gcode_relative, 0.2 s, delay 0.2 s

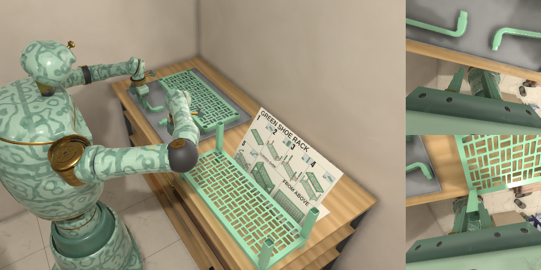R 455 -162 985, -1 1 -100, 2 -100 -1, 24. L 466 255 913, 1 1 -100, 2 -100 -1, 40. Base. Camera 82 -936 1825, 38 63 -68, 85 -53 -1

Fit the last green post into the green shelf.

T1 G91 G1 X-0.1 Y-0.8 Z-3.4 A0.0 B0.0 C0.0 S0.4
